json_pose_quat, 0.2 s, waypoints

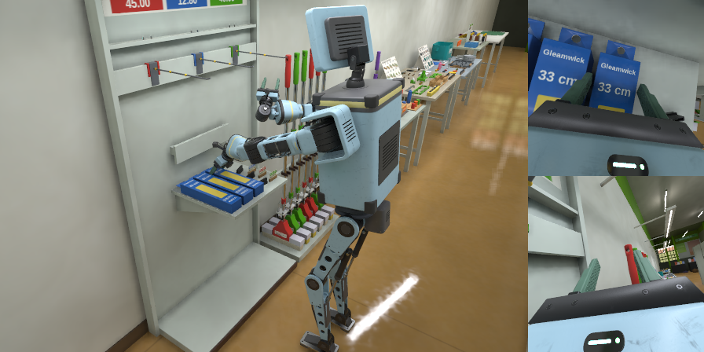R 575 -255 477, 27 -75 60, -94 -34 0, 60. L 685 85 60, 60 -1 -80, 0 -100 2, 81. Base. Camera -540 1418 961, 51 -73 -46, -82 -57 0
{"right": {"position": [0.575, -0.255, 0.477], "rotation": [0.514, 0.364, -0.258, 0.732], "gripper": 0.060}, "left": {"position": [0.685, 0.085, 0.060], "rotation": [0.008, 0.948, 0.001, 0.318], "gripper": 0.081}, "base": [0.000, 0.000, 0.000]}

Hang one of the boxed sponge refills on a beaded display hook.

{"right": {"position": [0.575, -0.255, 0.478], "rotation": [0.513, 0.364, -0.257, 0.734]}, "left": {"position": [0.685, 0.081, 0.044], "rotation": [0.004, 0.948, 0.000, 0.317], "gripper": 0.078}}
